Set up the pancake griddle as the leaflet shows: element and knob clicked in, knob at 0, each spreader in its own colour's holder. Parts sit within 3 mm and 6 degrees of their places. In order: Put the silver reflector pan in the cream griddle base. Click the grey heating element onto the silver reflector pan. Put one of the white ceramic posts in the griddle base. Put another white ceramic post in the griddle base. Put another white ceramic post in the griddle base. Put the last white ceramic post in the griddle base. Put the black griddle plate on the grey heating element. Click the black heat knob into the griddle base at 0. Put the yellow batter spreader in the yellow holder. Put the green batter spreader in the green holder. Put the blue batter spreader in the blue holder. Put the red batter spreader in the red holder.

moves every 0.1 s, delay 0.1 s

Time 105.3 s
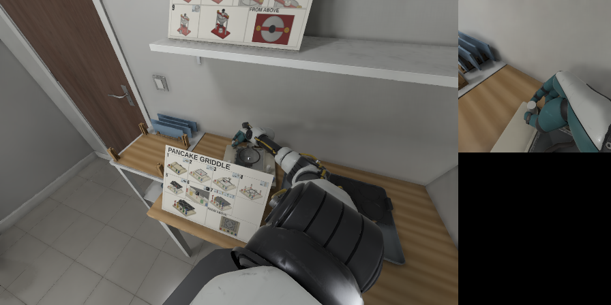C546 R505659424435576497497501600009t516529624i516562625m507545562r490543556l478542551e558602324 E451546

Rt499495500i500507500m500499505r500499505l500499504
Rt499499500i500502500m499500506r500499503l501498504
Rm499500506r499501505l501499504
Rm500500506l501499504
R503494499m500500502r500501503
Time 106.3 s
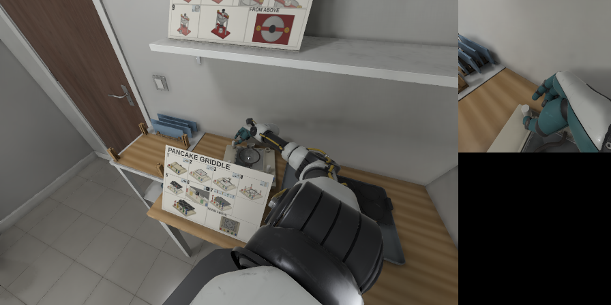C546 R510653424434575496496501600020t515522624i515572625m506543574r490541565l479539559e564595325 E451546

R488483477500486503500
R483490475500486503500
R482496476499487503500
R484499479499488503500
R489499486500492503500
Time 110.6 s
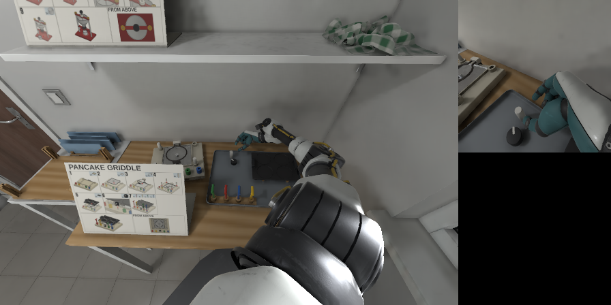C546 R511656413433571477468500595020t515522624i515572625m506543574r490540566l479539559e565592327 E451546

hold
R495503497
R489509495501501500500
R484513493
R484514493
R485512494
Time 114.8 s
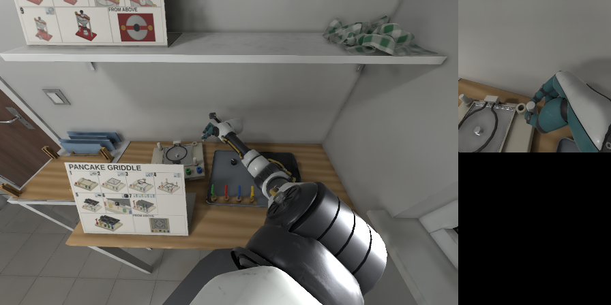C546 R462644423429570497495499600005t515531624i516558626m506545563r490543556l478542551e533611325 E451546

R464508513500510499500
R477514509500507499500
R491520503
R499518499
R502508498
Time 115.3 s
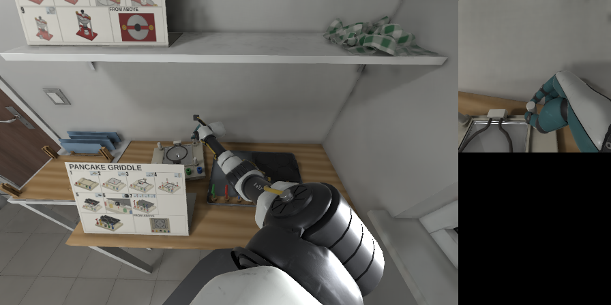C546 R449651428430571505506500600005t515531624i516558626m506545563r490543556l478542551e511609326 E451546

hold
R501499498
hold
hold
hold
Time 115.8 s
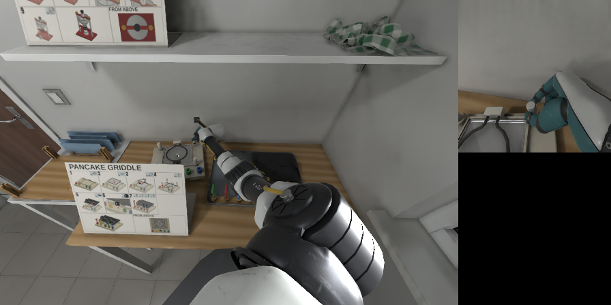C546 R449653428430571505507499600005t515531624i516558626m506545563r490543556l478542551e510609326 E451546

R500499498
R500500498
R500500498500500499500
R500500499
R500501499
R500503498
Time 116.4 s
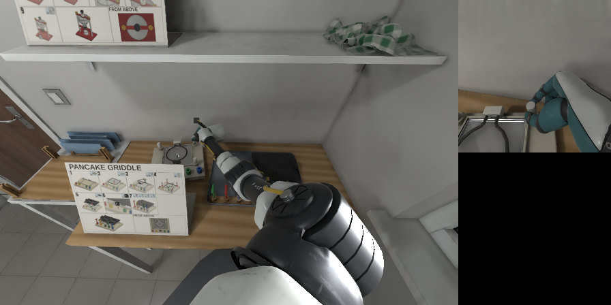C546 R449654428430572505507499600005t515531624i516558626m506545563r490543556l478542551e509608326 E451546

R500503498
R500503498
R500502498
R500503498
R500503498
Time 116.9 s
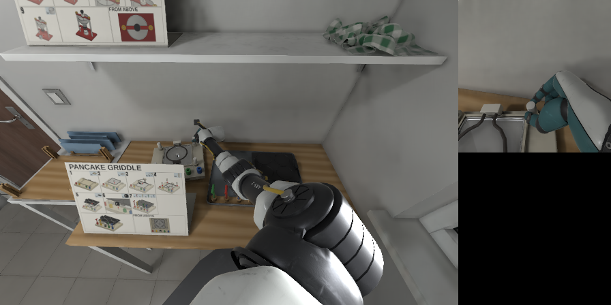C546 R449657428430572505507499600005t515531624i516558626m506545563r490543556l478542551e508608326 E451546

R501503498
R500502498
R500502498
R500501498
hold
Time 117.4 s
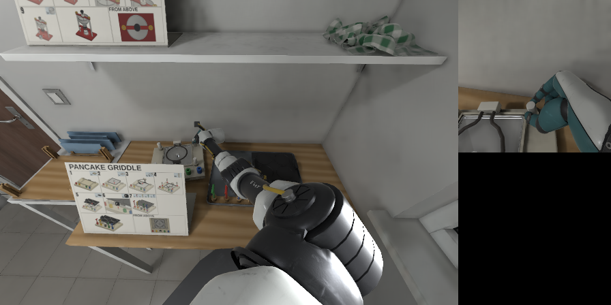C546 R449659428430571505507499600005t515531624i516558626m506545563r490543556l478542551e507607327 E451546

Rt500512497
hold
hold
Rt500507498i501494498
Rt500501500i500501500
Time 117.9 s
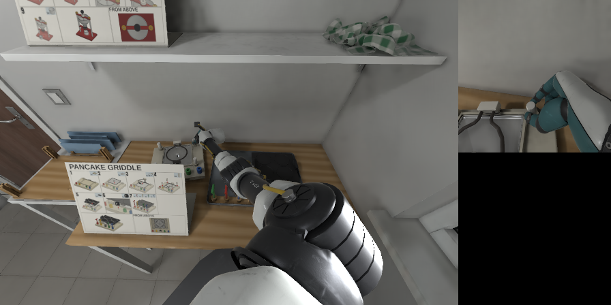C546 R449659429430571505507499600006t515530624i516558626m506545563r490543556l478542551e506606327 E451546

Rt500498500i500502500
Rt500496500i499504500
Rt500493500i499510500m500500502r500499502l500499501
Rm500500504r501497503l501498505
Rt500499500i500505500m500499504r500498506l500499503
Rt500502500m500497505r500499504l501499505
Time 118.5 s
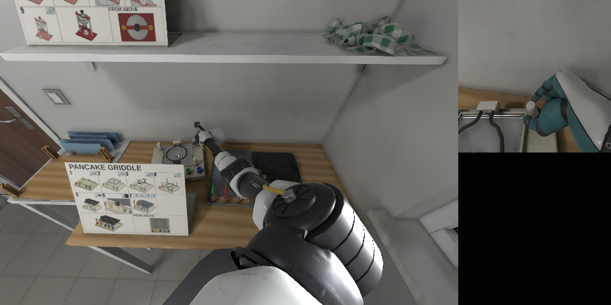C546 R449660428430572505507499600018t515523624i515568626m506545566r490540559l478540554e506606327 E451546

R502495498m500498505l501499504
R506491498m500500503r500500502
R512485498m500500502r500500502l500500502
R517480497m500500502r500500502
R517474495501500501500m500500502r500500502l500500501
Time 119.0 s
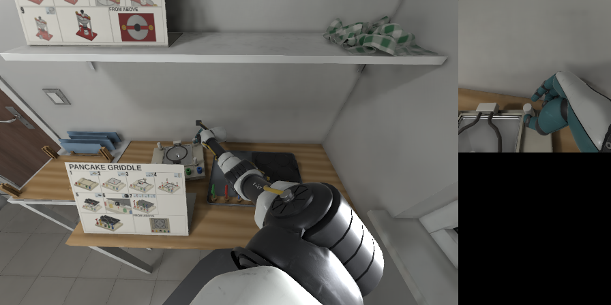C546 R452656428430572505507499600015t515526624i515569626m507542571r490540563l478539559e510608326 E451546

R512468491502499501500r500500502
R506465491m500501501
R501464496m500501501
R498467501499500500500m500501501
R497472504
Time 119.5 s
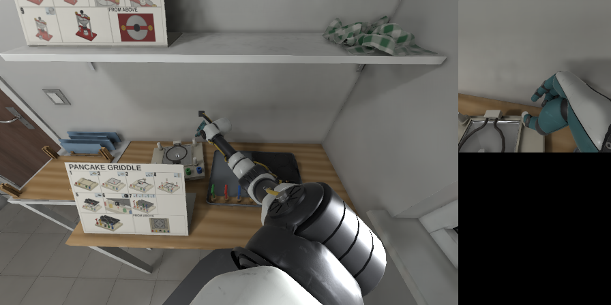C546 R456641427430571506506497600015t515526624i515568626m507543573r490540566l478539559e521612324 E451546

R498481503499500500500
R499490501
hold
hold
hold
hold
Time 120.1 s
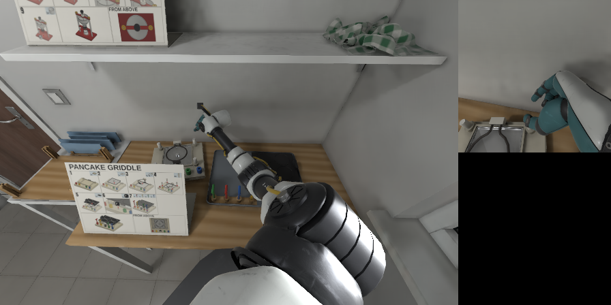C546 R455635428430571505506499600015t515526624i515568626m507543574r490540566l478539559e521609327 E451546

Rt500499500i500501500m499500501
Rt499491502i501511502m499501512
Rt499478502i501523502m498513534
Rt500469500i504530499m499542547
Rt501472497i506525496m500554537
Ri507514497m502547515
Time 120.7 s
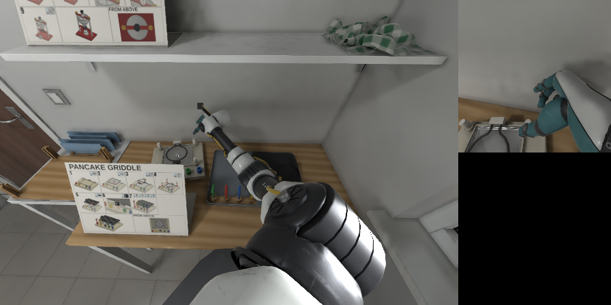C546 R455635428430571505506499600068t515499626i518596627m504569619r490540566l478539559e521610327 E451546

Rm502526501
hold
Rt500499500
R501497499t500506501i500496501m500498499
R505497497501497498500t500512501i500485501m500489499
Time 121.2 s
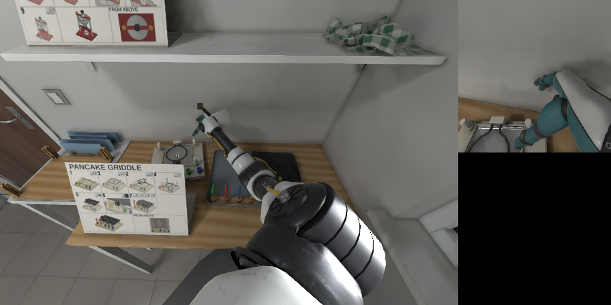C546 R455635428430571505506499600096t515488623i524605624m506603626r490540566l478539559e521610327 E451546

R510498493503494496500t500514501m500488500
R516500489505490494500t500511501i500489500m500487501
R520500486506486492500i500489500m500488501
R525499484506483490500t499504498i500489500m500488500
R528499482506480489500t499508499i500489499m500488499
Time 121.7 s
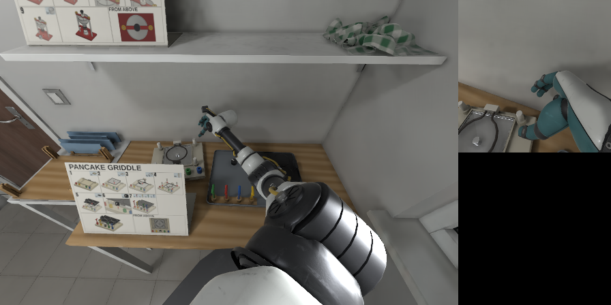C546 R463636424437578500490492599065t516504625i524584626m506584626r490540566l478539559e529610326 E451546

R530500481506478488500t500510500i500488500m500489500
R532500480506478487500t500512500i500495500m500495500
R532500480506478487500t500511500i500496500m500496500
R531501480505477486500t500499500
R531501481505477486500t500502499i500495499m500496499r500500499l501500499
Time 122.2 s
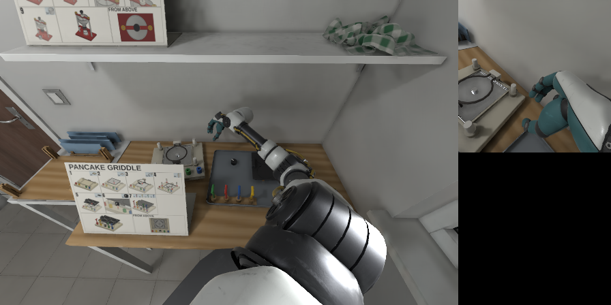C546 R479638414458590489453488587038t515519624i524573625m506572625r490540566l478539559e548603327 E451546

R531502481504478486500t500501500i500501500m500499500r500500501l501500500
R531502481504478486500t500507499i500499500m500498499r500501500
R530502481503478486500t500502500m500501500r500500501
R530502481503477485500t500502500i500499500m500499500
R530503482503478485500t500506500i500497500m500498500r500500499l500500499
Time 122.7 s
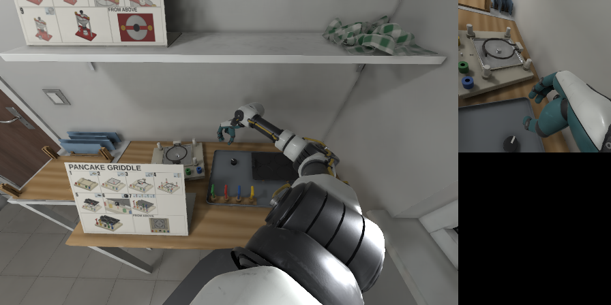C546 R495640405487598485421499561033t515522624i524570625m506569625r490540566l479539559e562592329 E451546

R530505482503478485500t500501500i500501500m500501500r500501500l500499500
R530506482502478486500i500501500r500500501
R530508482502478486500t500498500r500500501l500500501
R530510482501478485500
R529514484501480486500
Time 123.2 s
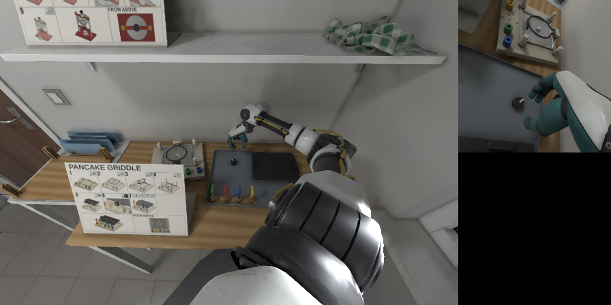C546 R512644397517598491406519527032t515523624i524571625m506570625r490540566l479539560e569583329 E451546

R527517486501482488500
R523522489501488491500
R518525493500493494500
R510519496
R503507498500499499500
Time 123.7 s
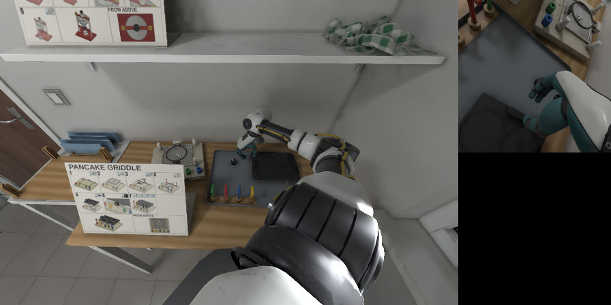C546 R525655392534594498406534505032t515523624i524571625m506570625r490540566l479539560e571585327 E451546

hold
hold
hold
R504509498
R508519498
R510525498
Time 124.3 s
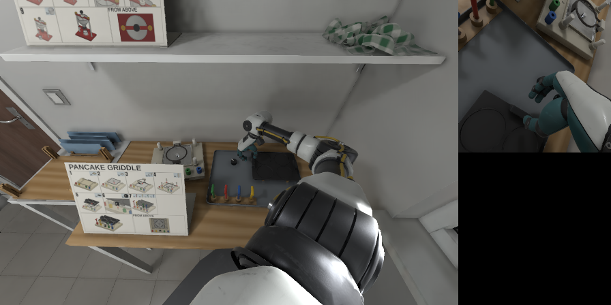C546 R526657392534594498406534505032t515523624i524571625m506570625r490540566l479539560e570587326 E451546

R509523499
R506518499
R504512498
R502506498
hold
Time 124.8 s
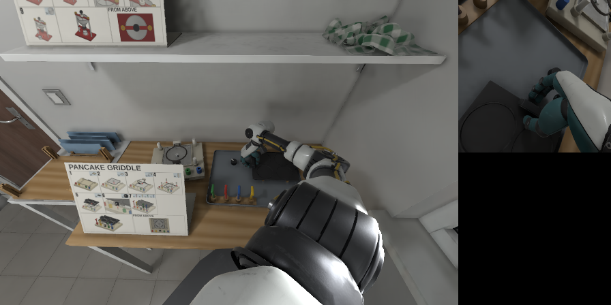C546 R530668392534594498406534505032t515523624i524571625m506570625r490540566l479539560e567594324 E451546

hold
hold
Rt500504500i500496500m500496500
hold
Ri500496500m500496500
Rt500505500i500496500m500496500
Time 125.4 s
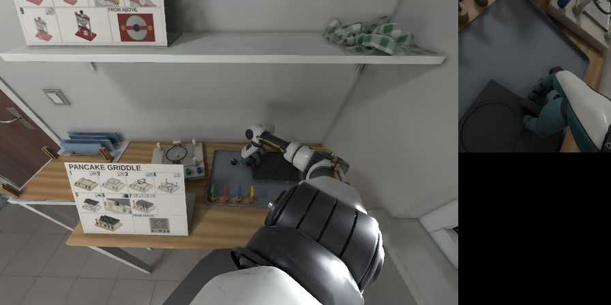C546 R530668392534594498406535505028t515524624i524568625m506567625r490540566l479539560e567595324 E451546

Ri500496500m500496500
Rt500505500i500496500m500496500
Rt500506499i500496500m500496500
Rt500507499i500496500m500496500
Ri500496500m500496500
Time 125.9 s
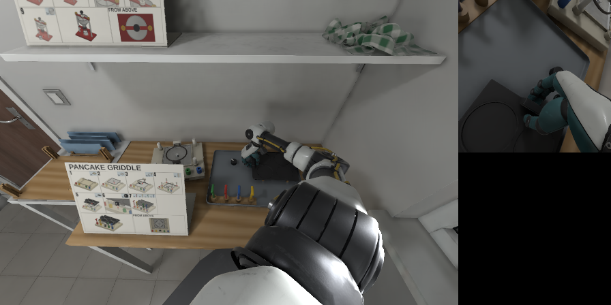C546 R530668392535594498406535505021t515525625i524562625m506562625r490540566l479539560e567595324 E451546

Rt500507500i500501500m500501500
Ri500501500
Rt500508500
R499500499500500501500t500510499
Rt500511499
Rt500512499
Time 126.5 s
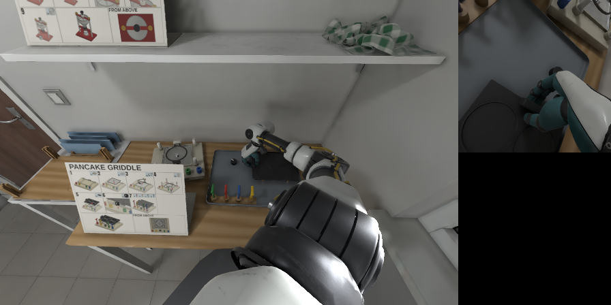C546 R530668392535594498406535505018t515528626i524562626m506562625r490540566l479539560e567594324 E451546

R499501499t500512498
Rt500513498i500498500
Rt502520494i499493498m500494498r500500498l500500499
Rt503531488i498487496m499488495r500500497l501500497
Rt504539482i497483494m499485493r500500497
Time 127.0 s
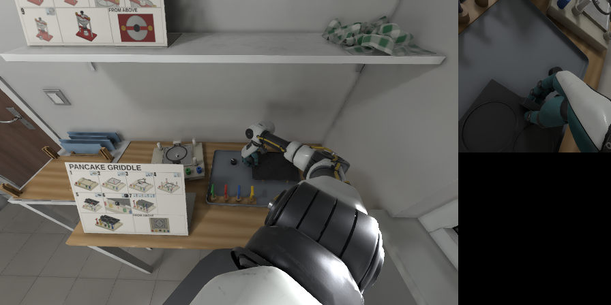C546 R530668392535594498406535505014t515533626i524562626m506562625r490540565l479539559e568594324 E451546

Rt504535484m499485493r500500497l501501497
Ri497482493m499484492r500500497l501500497
Rr500500497l500500498
Rr500500497l500500498
R499502499
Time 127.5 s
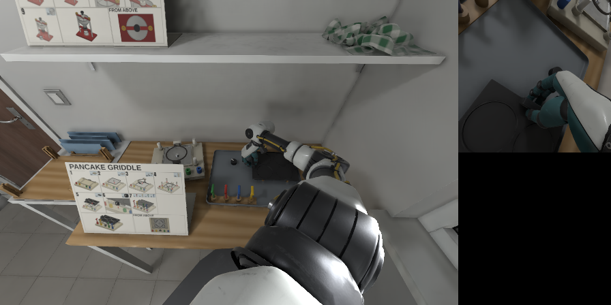C546 R530667392535594498406535505010t515536625i525561626m505561625r490540561l479539555e567594324 E451546

R499500499r500501497l500501498
R499497499
R499494499
R499490500r499501498l500501498
R498486499
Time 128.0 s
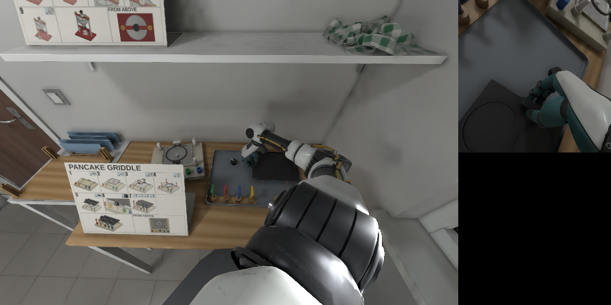C546 R530667391534594498406534505010t515536625i525561626m505561625r490541557l479540552e568593324 E451546

R498483499500500499500
R499482499500500495500r500502499
R499481499500500493500
R499480499500500491500
R499480499500500490500i496481492
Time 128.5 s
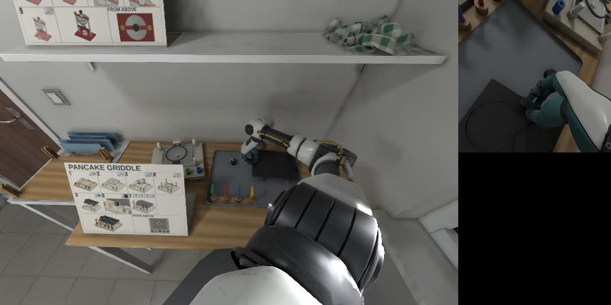C546 R530660392538592498408538505010t515537625i525562626m505562625r490543556l478541551e570589325 E451546

R498479498500500490500
R498482498500500492500
R500488498
Rt503532486
hold
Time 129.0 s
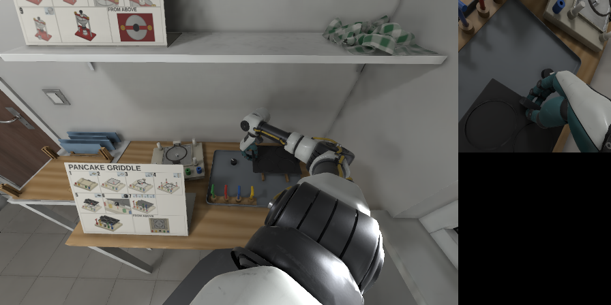C546 R530654392546589498411546505010t515537625i525562626m505562625r490543555l478541551e569588326 E451546

R500496498500500496500
hold
R500496497500500496500
hold
R500495498
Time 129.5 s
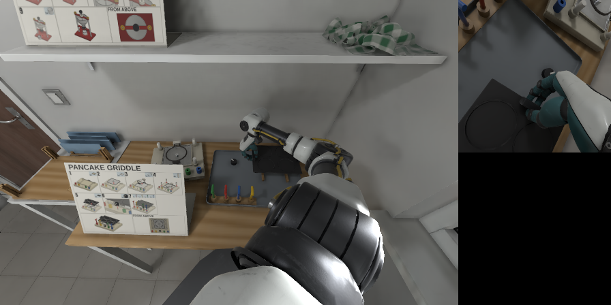C546 R530654392547588497412548505010t515537625i525561626m505562625r490543555l478541551e568589326 E451546

R499489499500502497500
R498483500500505497500
R497480501500510497500
R495483502500514497500t503532486i495480492m501483492
R493484503500517498500
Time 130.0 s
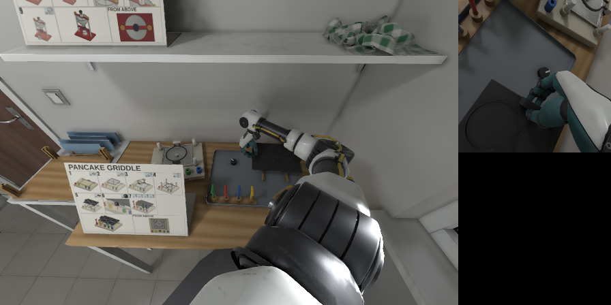C546 R529649392548588493413548513010t515537625i525561626m505562625r490543555l478541551e568587327 E451546

R493485503501519498500
R494486504501520497500m499484493
R493487504500520497500
R493489503500519498500
R493490503500519498500
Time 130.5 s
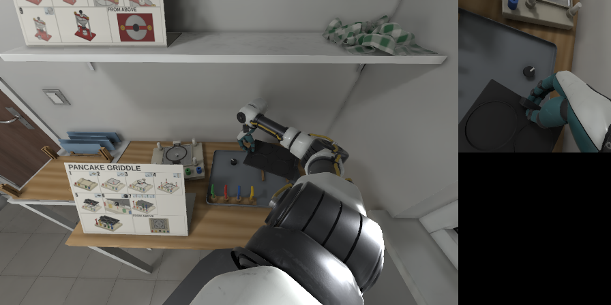C546 R525644395542588478422548541010t515537625i523562626m508562625r490543555l478541551e566588329 E451546

R493490504500519498500
R493490504499519498500
R493491503499519498500
R493491503499520498500
R493492503499520498500
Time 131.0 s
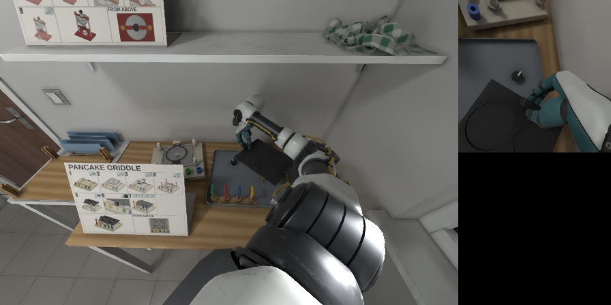C546 R521641397532588466440547565010t515537625i523562626m508562625r490543555l478541551e562591329 E451546

R494492504499520498500
R494493503499519498500
R493493503499519498500
R493494503499519498500
R493494504499519499500
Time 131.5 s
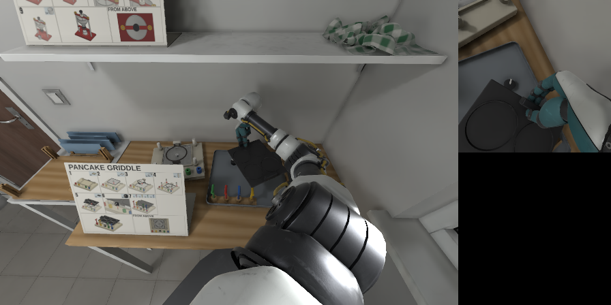C546 R517639400519589458466546582010t515537625i523562626m508562625r490543555l478541551e556595330 E451546

R493494503498519499500
R493494503498519499500
R492495503498520499500
R493495503498519499500
R492495503498519500500
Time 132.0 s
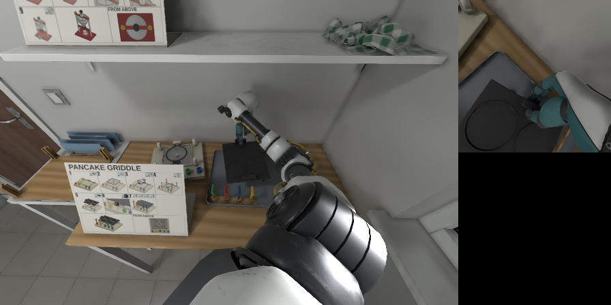C546 R512639403504589455496546589010t515537625i523562626m508562625r490543555l478541551e549598331 E451546

R493495503499519500500
R493496502498519500500
R493496503497520500500
R492496503498520501500t503531486i498480492m497483492
R493496503498519500500
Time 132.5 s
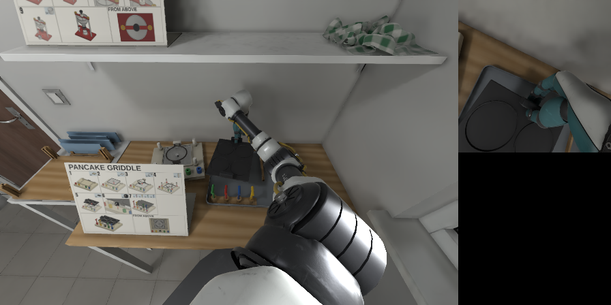C546 R508638405488589456527545585010t515537625i523561626m508562625r490543555l478541551e541600332 E451546

R493496502498519500500
R493495502498519501500
R492496502498519501500
R493496502498519502500
R493496501498518502500
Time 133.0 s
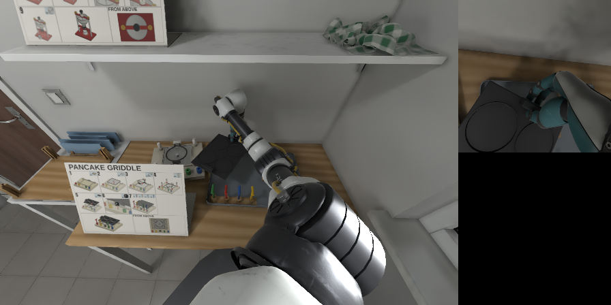C546 R503638407474589463553545572010t514536625i526561625m506562625r490543555l478541551e534601332 E451546

R494496501498516502500
R494496501498513502500t505531487
R496496500498510502500
R498496499498506502500
hold
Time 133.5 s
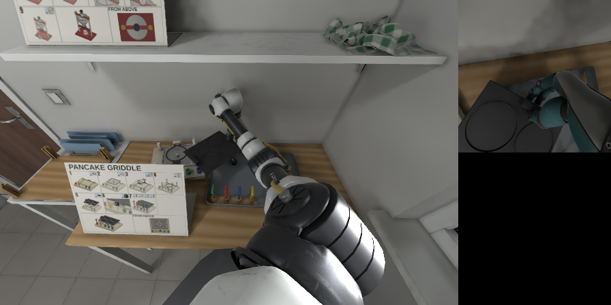C546 R500638409465589471569546557010t515536625i526561625m506562625r490543555l478541551e528601333 E451546

hold
hold
R501496498499500503500
B500500501
B501500511
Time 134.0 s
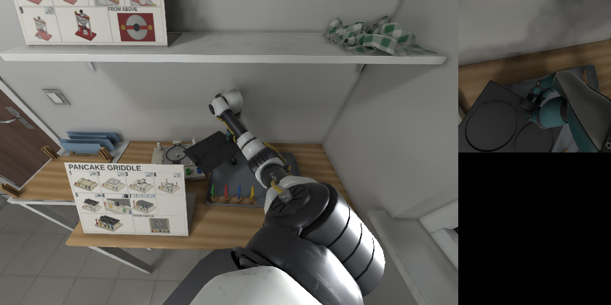C546 R500639409464589471569546556010t515536625i526561625m506562625r490543555l478541551e528601333 E451546

B501501528
B502501545
B502501551
B502501548
Rt505531487i494480492 B502501534
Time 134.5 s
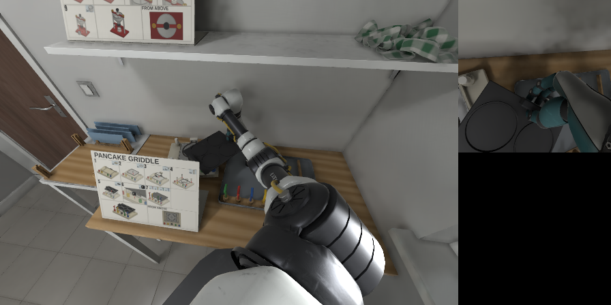C546 R500639409464589471569546556010t515536625i526561625m506562625r490543555l478541551e530601332 E451546

R502495498 B501500515
hold
hold
hold
hold
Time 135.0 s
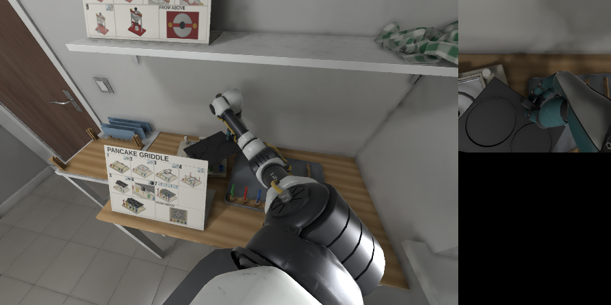C546 R500638409464589471569546556010t517536625i523562626m505561625r490543555l478541551e528601333 E451546

hold
Rt502531487
hold
hold
R501496498t501531487
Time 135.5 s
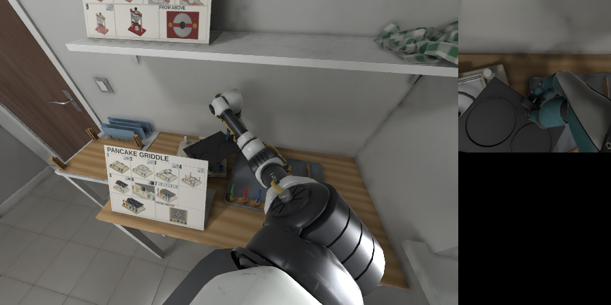C546 R500638409464589471569546556010t517536625i523562626m505561625r490543555l478541551e528601333 E451546

R498496499499504502500
R495496500499509502500
R491496500498513502500
R490496501498516502500
R488497501499517502500
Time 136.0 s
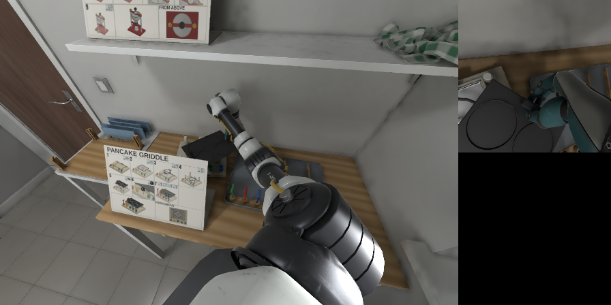C546 R498639410460589476576546546010t515536625i523561626m505561625r490543555l478541551e525601333 E451546

R489497501499518502500
R489498501499519502500
R488498501499519502500
R488500501499518502500t501531487
R488501501499518502500
